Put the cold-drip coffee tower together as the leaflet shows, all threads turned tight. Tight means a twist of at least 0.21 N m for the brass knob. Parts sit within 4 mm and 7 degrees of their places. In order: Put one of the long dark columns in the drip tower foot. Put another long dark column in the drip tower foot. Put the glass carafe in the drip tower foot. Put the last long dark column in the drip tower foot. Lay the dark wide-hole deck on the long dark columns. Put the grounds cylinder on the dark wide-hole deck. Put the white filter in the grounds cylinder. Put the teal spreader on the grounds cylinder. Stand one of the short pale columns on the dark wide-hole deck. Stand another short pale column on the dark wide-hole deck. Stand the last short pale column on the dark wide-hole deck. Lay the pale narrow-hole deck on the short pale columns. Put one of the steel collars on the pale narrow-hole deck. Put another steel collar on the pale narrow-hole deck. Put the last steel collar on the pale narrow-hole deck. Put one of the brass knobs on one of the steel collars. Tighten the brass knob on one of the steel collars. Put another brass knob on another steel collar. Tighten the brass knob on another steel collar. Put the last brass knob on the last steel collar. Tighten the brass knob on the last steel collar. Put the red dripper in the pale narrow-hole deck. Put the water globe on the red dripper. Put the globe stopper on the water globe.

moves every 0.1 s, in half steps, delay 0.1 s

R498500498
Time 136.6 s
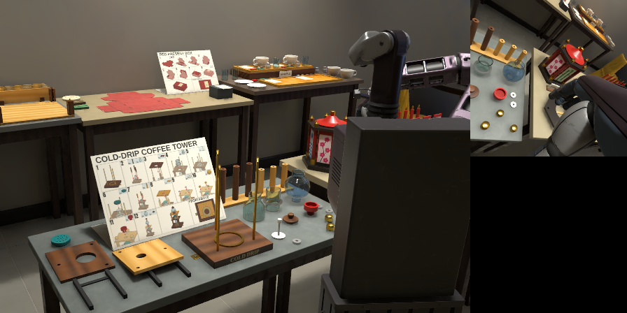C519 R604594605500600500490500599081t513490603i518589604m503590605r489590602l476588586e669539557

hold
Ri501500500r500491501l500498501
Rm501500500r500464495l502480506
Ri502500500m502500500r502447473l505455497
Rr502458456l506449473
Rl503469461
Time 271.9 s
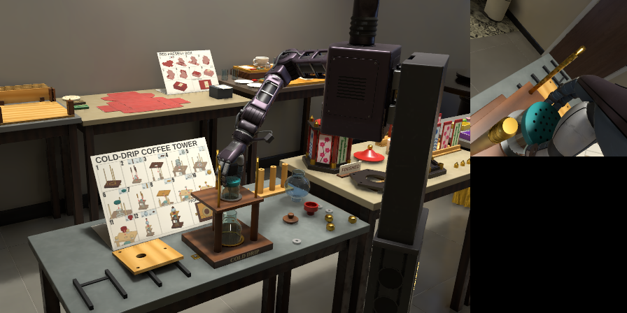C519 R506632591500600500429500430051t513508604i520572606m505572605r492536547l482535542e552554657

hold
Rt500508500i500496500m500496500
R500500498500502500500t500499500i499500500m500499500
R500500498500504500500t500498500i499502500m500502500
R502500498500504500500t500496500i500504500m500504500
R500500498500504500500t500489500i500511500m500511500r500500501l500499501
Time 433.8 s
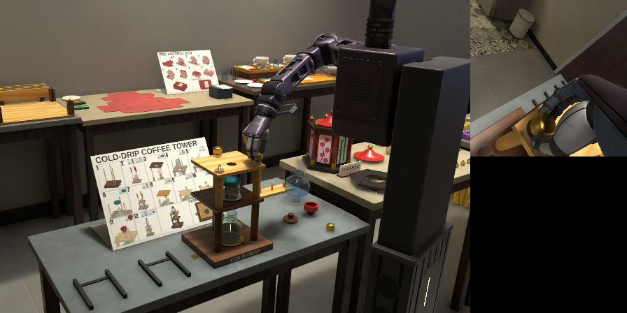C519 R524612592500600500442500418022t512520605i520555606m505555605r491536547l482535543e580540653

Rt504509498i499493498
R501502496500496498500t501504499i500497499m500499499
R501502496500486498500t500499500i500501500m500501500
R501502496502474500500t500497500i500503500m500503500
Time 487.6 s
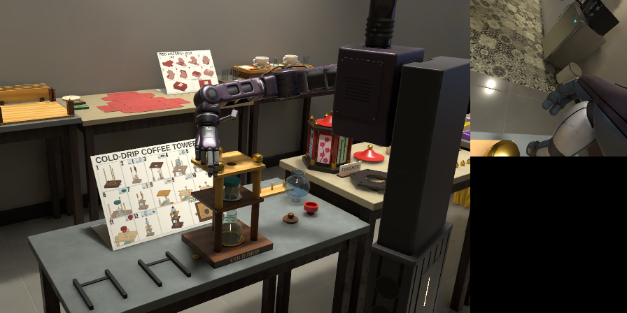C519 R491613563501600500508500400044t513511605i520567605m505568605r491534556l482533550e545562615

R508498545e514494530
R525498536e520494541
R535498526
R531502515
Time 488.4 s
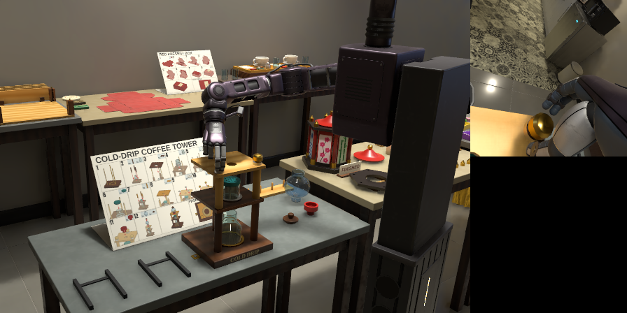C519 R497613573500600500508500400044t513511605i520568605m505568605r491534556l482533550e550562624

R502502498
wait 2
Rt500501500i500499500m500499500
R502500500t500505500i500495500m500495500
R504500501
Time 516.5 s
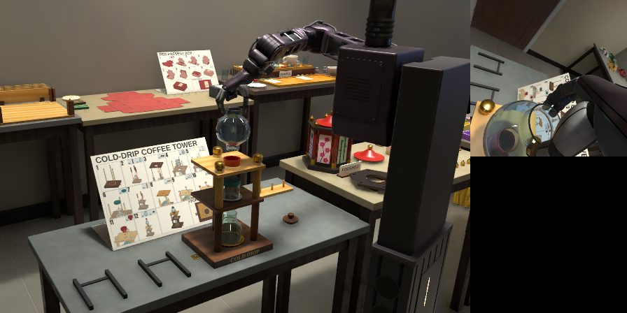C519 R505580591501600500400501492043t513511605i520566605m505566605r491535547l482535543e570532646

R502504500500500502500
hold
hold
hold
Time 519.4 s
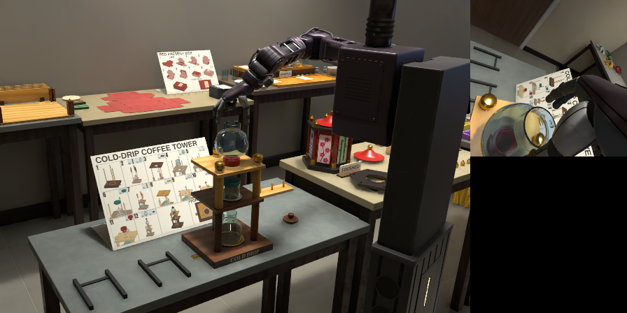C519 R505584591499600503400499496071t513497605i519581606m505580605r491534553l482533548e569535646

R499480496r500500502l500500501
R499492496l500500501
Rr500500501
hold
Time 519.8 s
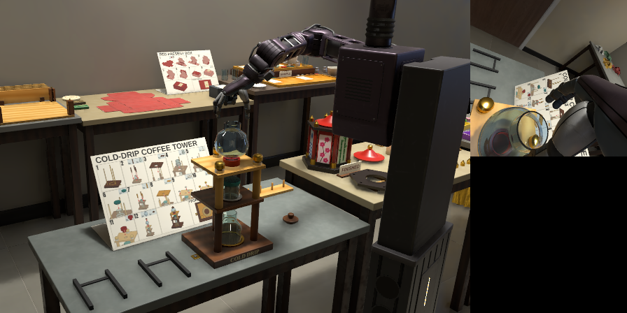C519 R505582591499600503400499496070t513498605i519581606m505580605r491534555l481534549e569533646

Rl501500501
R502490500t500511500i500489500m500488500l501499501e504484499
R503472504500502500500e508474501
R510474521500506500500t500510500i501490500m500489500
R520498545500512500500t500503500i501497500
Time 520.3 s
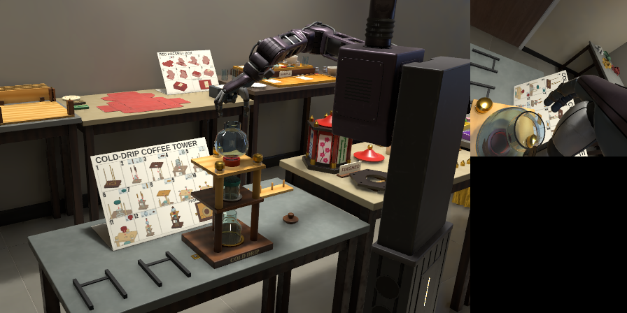C519 R505579592499600503400499496053t513506605i519572606m505571605r491534556l482533550e570531646

R535534569500518500500t500503500i500497500
R546564583500524500500t500499500i500499500
R554584586500526500500t500505499i499496499m500497499r500500499l500500499
R560596583498526500500t500502500i500499500m500501500r500500499l501500500
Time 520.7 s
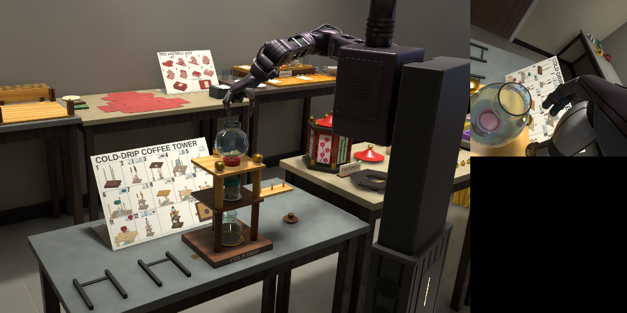C519 R513586607499600502401499510045t513510605i520568606m505567605r492534556l482533550e584538655

R564600574498526500500t500507499i500496499m500497499l500500499
R567602567500526498500t500499500i500501500m500501500r500500501l500500501e579556520
R567602557500526498500i500501500
R570606552500524500500m500502501
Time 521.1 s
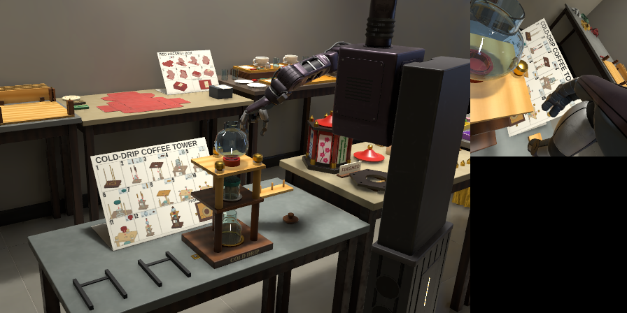C519 R526607622500600501404499528039t513514604i520566605m505565604r492534556l482533550e601551659

R574610548500524500500t500499500
R575612541500522500500r500500499e572556493
R573614536500522500500e565552488
R572616530500520500500e556552484
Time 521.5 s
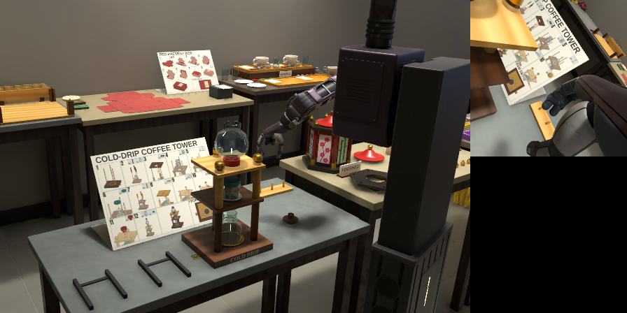C519 R541629632500600501410500543042t513512604i520567605m505567605r492534556l482533550e615563658

R570620526500518500500e547552481
R565622521500516500500
R553620515500514500500
R540610509500510500500
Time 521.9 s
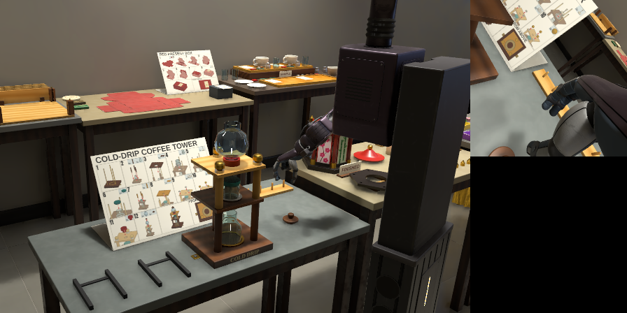C519 R555654637500600500416500554042t513512604i520567605m505567605r492534555l482533550e623574654

R523590504500508500500
R513570502e487536482
R502542500
R500518498
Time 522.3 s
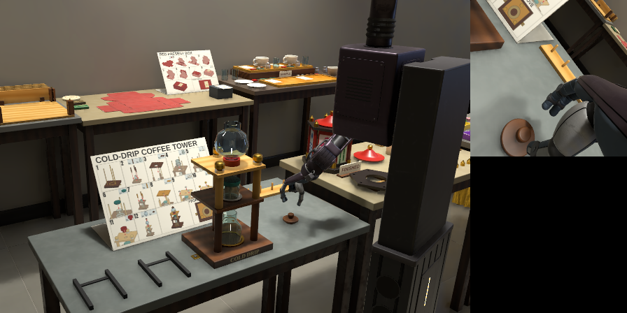C519 R559671638500600500418500558042t513512604i520567605m505567605r492534555l482533550e621582650

R500504498
hold
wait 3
R498498500
hold
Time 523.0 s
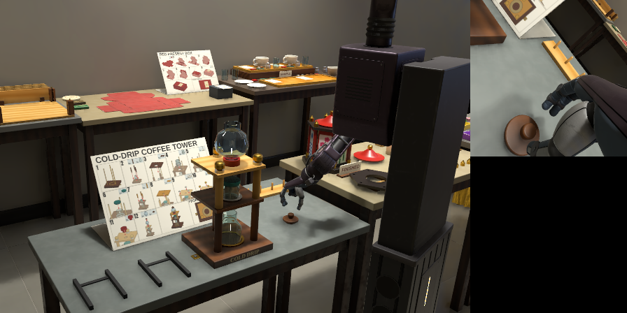C519 R559673638500600500418500558042t513512604i520567605m505567605r492534555l482533550e621582650

R498500500
hold
hold
hold
R500520498t500505500i500495500m500495500
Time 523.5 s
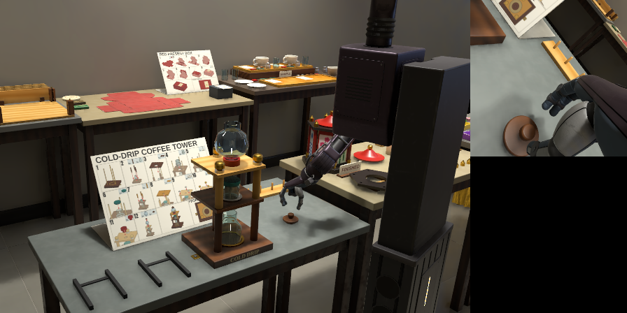C519 R559673639500600500418500558042t513512604i520567605m505567605r492534555l482533550e621583650

R500540498
R500546498t500505500i500495500m500495500
R500538498t500504500i500495500m500495500
R500522498t500504500i500495500m500495500
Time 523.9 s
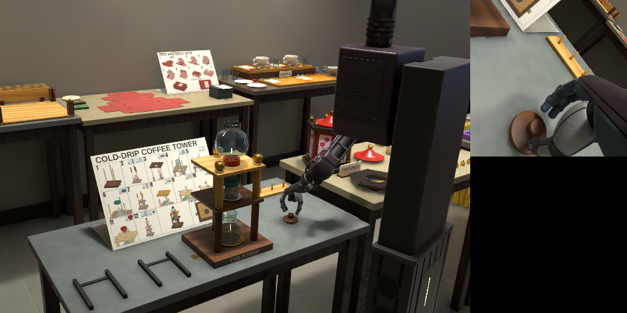C519 R559680639500600500418500558032t513517604i520561605m505562605r492534555l482533550e619588646

Rt500504500i500495500m500495500
R500500498t500504500i500495500m500495500
Rt500504500i500495500m500495500
Rt500504500i500495500m500495500
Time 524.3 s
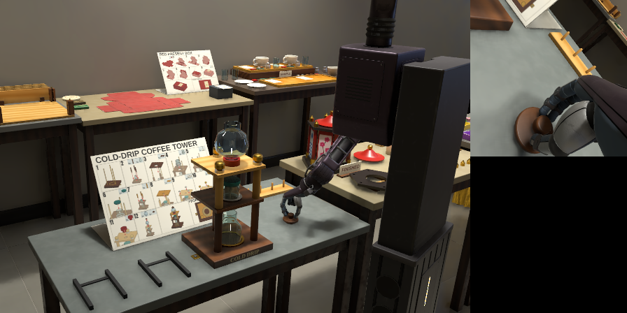C519 R559682639500600500418500558021t513521604i520555605m505555605r492534555l482533550e619588646

Rt500504500i500495500m500495500
Rt500499500i500500499m500495500
Rt500502499i500498499m500499499
Rt500508498i499496499m500498498r500500499l500500499
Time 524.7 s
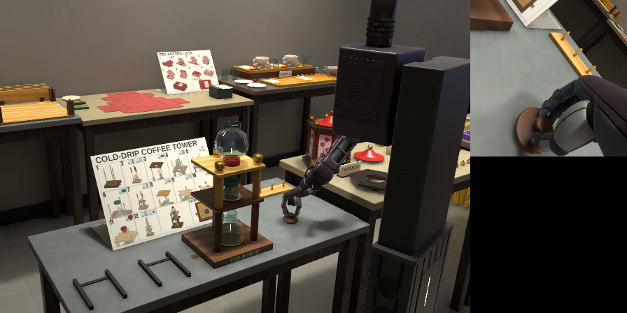C519 R559682638500600500418500558017t513521605i520552605m505551606r492534555l482533550e619588646

Rt500510498r500500497l501500498
hold
Rt501507498m500497499l501500498
Ri499495498r500500498l500500498
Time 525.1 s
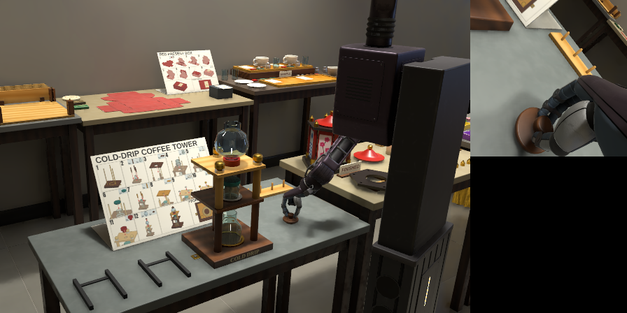C519 R559682638500600500418500558016t512524604i520552606m505551605r492534553l482533549e619588646

R500486498t501507498r500500498l500500498
R500458498r500500498l500500498
R498424498502498500500t501508498r500500498l500500498e516452530
R493396495502496500500t501509498r500501498e519436535
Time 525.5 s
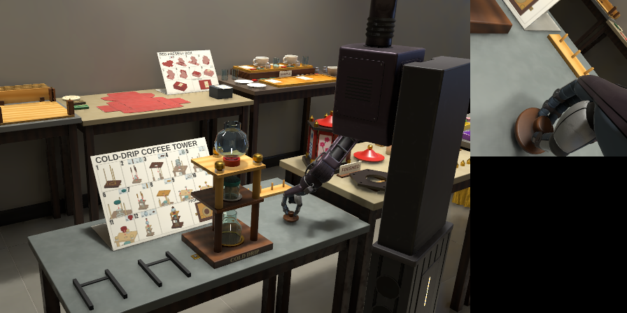C519 R559677638500600500418500558015t513523604i520552605m505551605r492533551l482533546e621584649

R486378488500490500500t501510498m500497499l500501498e521430535
R476372480500482500500i499494499m500496499r500501498e518428531
R468374471500474500500
R463374464500468498500r500501499l500501499
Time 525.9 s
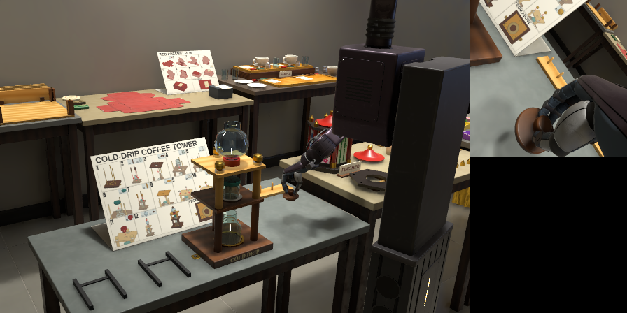C519 R556652636500600501414499550015t513524604i520552606m505551605r492534548l482534544e624570655

R458378461500466498500
R454380460500462500500e477434518
R449382456498460500500r499501499e469430518
R449386452498458500500e458426514
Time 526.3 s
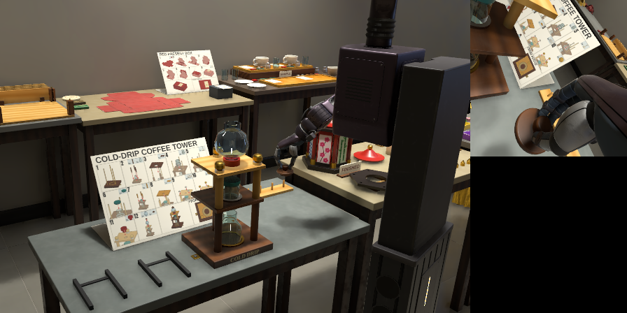C519 R547628628500600501404500527015t513524604i520552606m505551605r492535548l482535543e620557659

R446390451500456500500
R444390449500454500500
R442392448500452498500
R439392444500450498500
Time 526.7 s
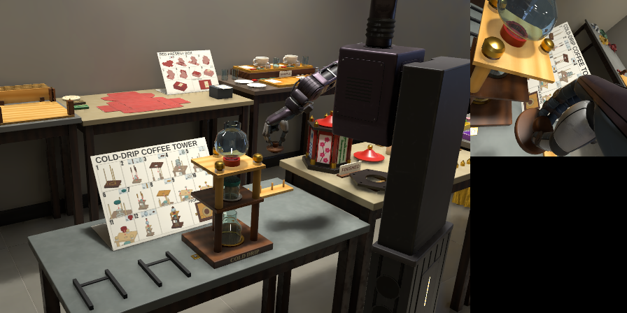C519 R538608620500600501400500500015t513524604i520552606m505551605r491536547l482535543e612545660

R439396442500448500500
R436400440498446500500
R434404439498444498500
R429408436500442498500
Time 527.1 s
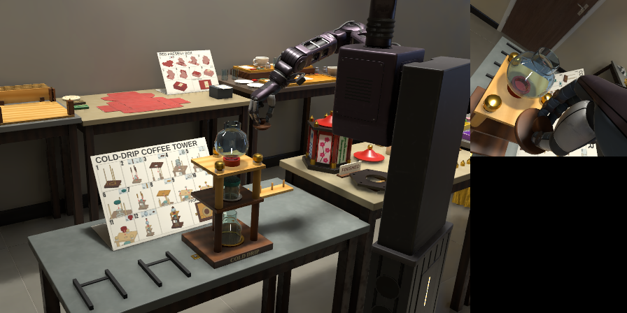C519 R524584607500600501408500460015t513524604i520552606m505551605r491536547l482535543e595525656

R431422435500442500500
R434440437498444500500
R445470445498452500500
R458508459500462500500e436526473
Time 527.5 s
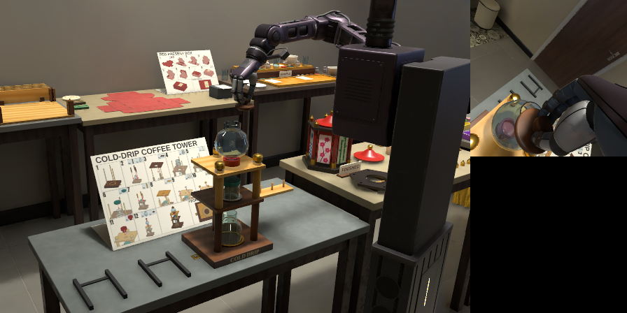C519 R510569595501600500431501428015t513524604i520552606m505551605r491536547l482535543e578524649

R473532472500476502500e458526483
R487542486500488502500e479526494
R499534494e494520501
R504520497e498508500
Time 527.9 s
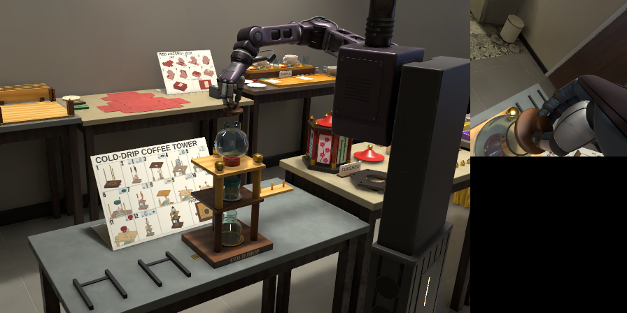C519 R505574590500600500442500418015t513524604i520552606m505551605r491536547l482535543e572528647

Rt502510497i499494497e502502502
hold
hold
hold
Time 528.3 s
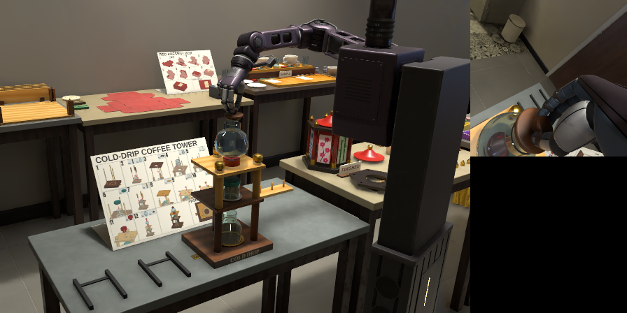C519 R505577591500600500443500418015t513524604i520552605m505551605r491536547l482535543e572529647

hold
hold
R501500496
hold
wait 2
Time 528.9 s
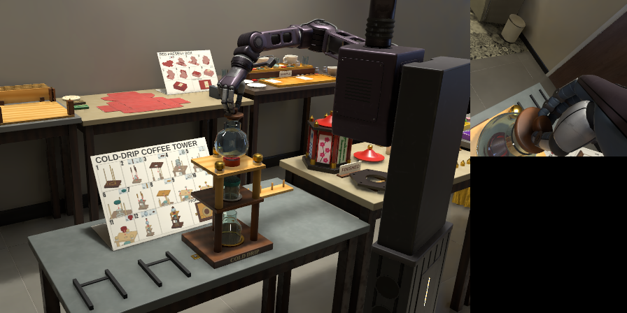C519 R505577590500600500443500418015t513524604i520552605m505551605r491536547l482535543e572529647

R500502498
R498504498
R496508501
R498510498
R500512498
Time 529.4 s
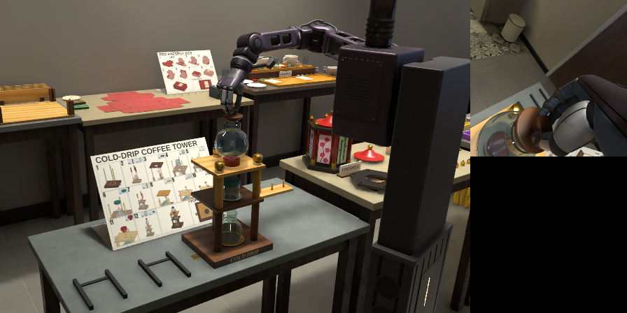C519 R505578591500600501442500418015t513524604i520552605m505551605r491536547l482535543e572530647

R499512496
R499512496
R501510496
R502510498
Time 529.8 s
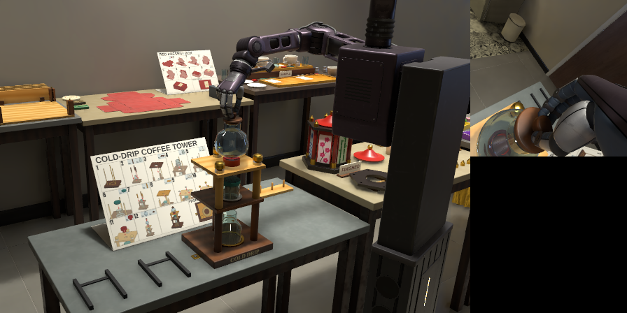C519 R505581591500600500443500418015t513524604i520552605m505551605r491536547l482535543e571532647

R502510498t500509498
R500510498
hold
hold
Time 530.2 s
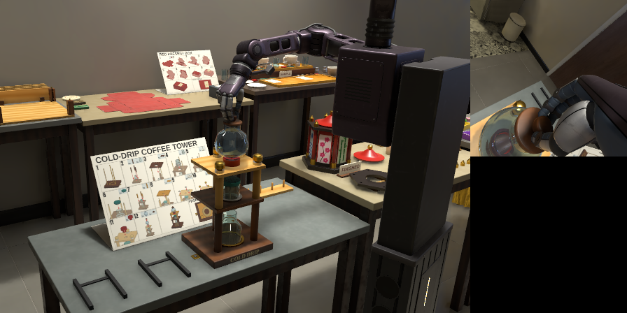C519 R505583591500600500443500418015t513523604i520552605m505550605r491536547l482535543e571533647

hold
R499500496500502500500t501505499i500497499m500498499
Rt501500500i500500501m500499500
R502500498500502500500t500498500i500502500m500502500
Rt500496500i500504500m500505500
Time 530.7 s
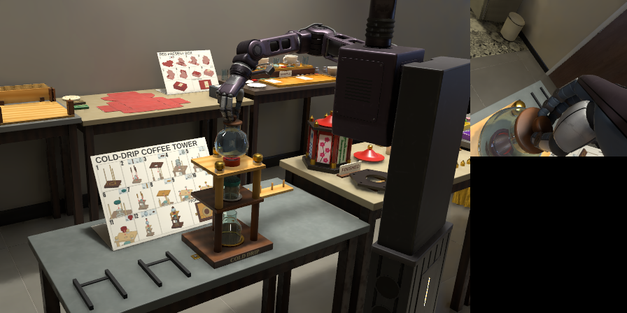C519 R505583591500600500442500419018t513522605i520553605m505551605r491536547l482535543e571533647

Rt499490500i500511500m500515500r500500501l500500501
R499500496i500512500m500515500r501498503l500499503
Rt500494500m500510500r500498505l500499502
Rm500503500r500499503l501499504
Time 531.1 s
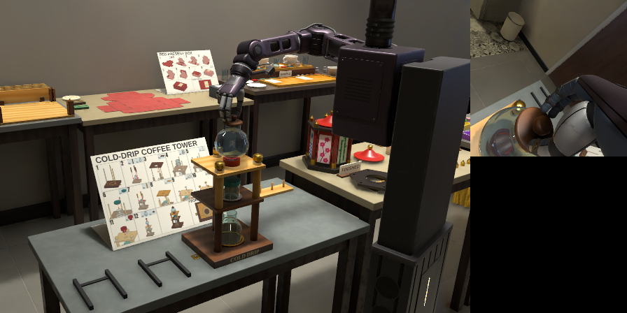C519 R505583591500600500441500419040t512513605i520564605m505566605r492534550l481534545e571533647

R500496498t500497500i500504500m500503500r500500502
R502474498t500490500i500511500m500510500r500500502
R508448501m500509500l500500501
R537436514r500500502l500500501e537460514
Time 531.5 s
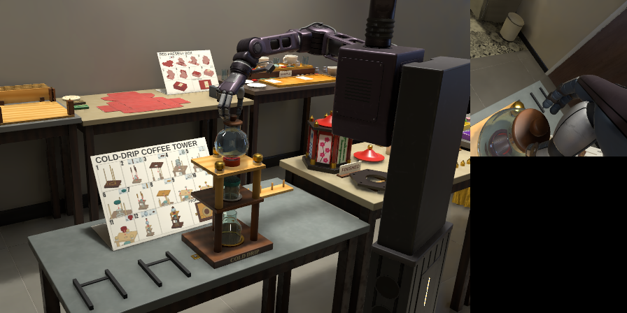C519 R505578591500600500441500419056t513505605i520574605m505574606r491534553l482533548e572530647

R570438528i500502500r500500502l500500501
R604450544l500500501
R619464554
R621482553r500500501e629500538
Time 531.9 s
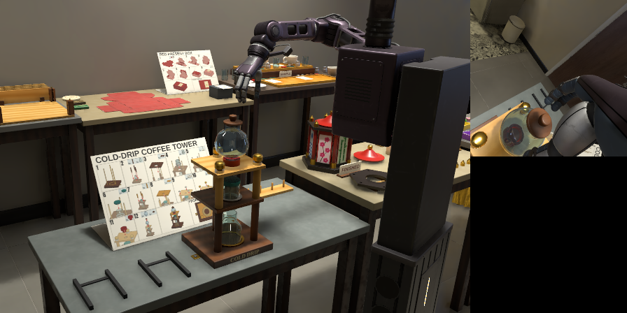C519 R520568598499600500441500419061t513502605i520576605m505576605r492534555l482533549e584526652

R608498546
R577514531
R546522518
R520518509
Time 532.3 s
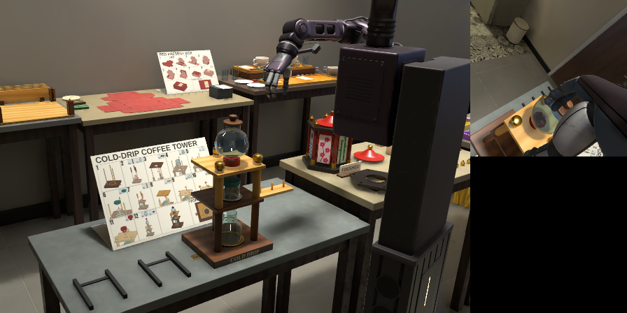C519 R540569607499600500441500419061t513502605i520576605m505576605r492534555l482533549e609528659

R506508501
hold
hold
hold
